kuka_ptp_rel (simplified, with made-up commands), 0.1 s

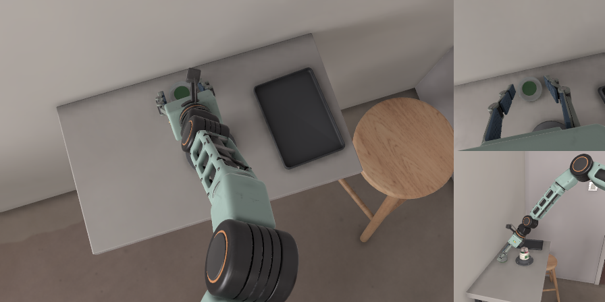R joints 2 61 25 90 2 -2 142, 677 257 39, 47 40 -79, 65 -76 0, 76. Torso joints 403. Camera 319 16 1226, 22 9 -97, 35 -94 0

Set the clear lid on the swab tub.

GRIP(52.6)
